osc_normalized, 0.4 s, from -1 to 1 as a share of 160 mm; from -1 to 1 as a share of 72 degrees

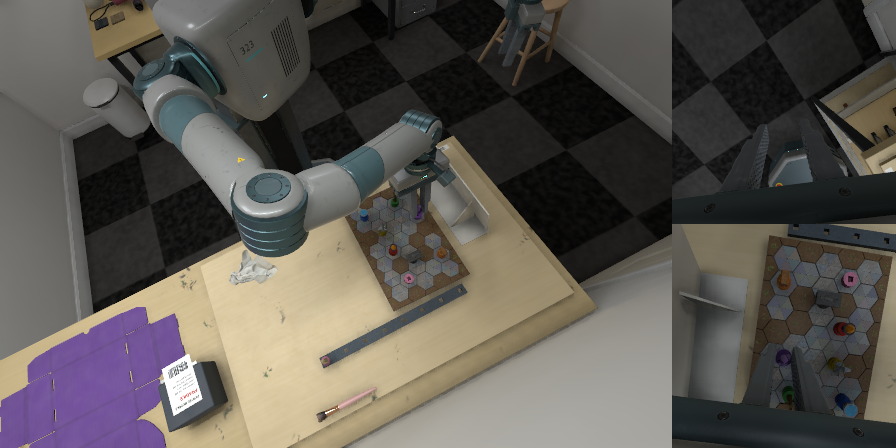R 590 -27 949, 19 -10 -98, -44 -90 1, 20. L 519 538 977, 1 -1 -100, 64 -77 1, 42. Base. Camera 720 -365 1700, -34 22 -91, 77 63 -14

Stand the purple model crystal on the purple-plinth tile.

[-0.011, 0.053, -0.216, 0.000, 0.000, 0.000, 1.00, 0.000, 0.000, 0.000, 0.000, 0.000, 0.000, 0.34, 0.000, 0.000, 0.000]
